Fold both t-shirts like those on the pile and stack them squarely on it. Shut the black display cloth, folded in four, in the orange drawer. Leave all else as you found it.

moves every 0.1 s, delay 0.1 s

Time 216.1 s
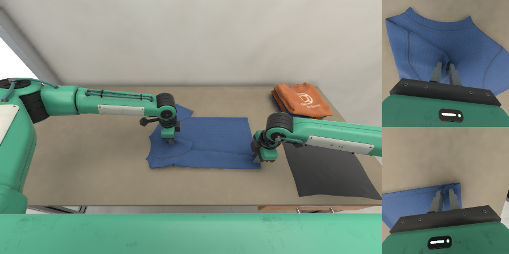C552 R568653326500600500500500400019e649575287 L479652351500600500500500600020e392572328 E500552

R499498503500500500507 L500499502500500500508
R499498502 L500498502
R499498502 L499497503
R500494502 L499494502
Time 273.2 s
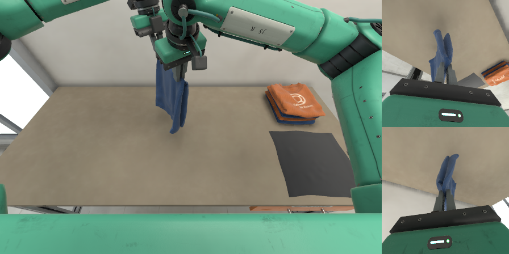C553 R493572355489595529417507444006e589544334 L477572384516598489583493555007e400530326 E500552

R522490520502486498500 L506490506502486498500
R521492520502486498500 L506492506502486497500
R521492520502486497500 L507492506502486497500
R519492519503486498500 L506493506502486498500
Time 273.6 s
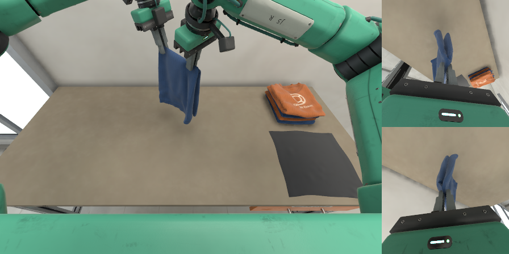C553 R503569363486595529430512429006e597544332 L479568387521598495570488571007e400528326 E500552

R517493519503487498500 L507493505502486499500
R517494519503487499500 L507494505503486499500
R516494518503486499500 L508494505503486499500
R517494519503486499500 L508494505503486499500
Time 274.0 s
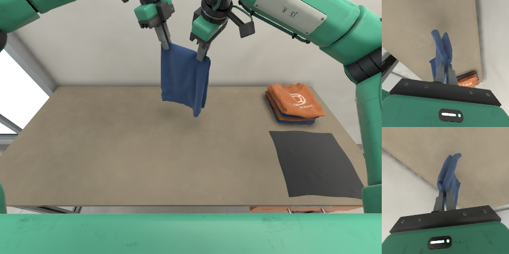C553 R510566372483594529446516417006e602545330 L482566390523597503554485583007e401527326 E500552

R516494519503486499500 L509494505503486499500
R516494519503486499500 L510494505502486499500
R516495518502487499500 L511495504502486499500
R516495519502486499500 L512495504503486499500e511492501
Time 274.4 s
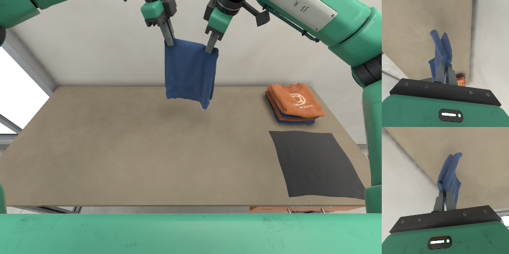C553 R516564379479593529462519410006e606547328 L485564393523597510538481591007e403524326 E500552

R516496519503486499500 L512495503503486499500
R515496517503488499500 L511496502503487500500
R513496515503489500500 L510497502502489500500
R510497513502490500500 L508497501502491499500
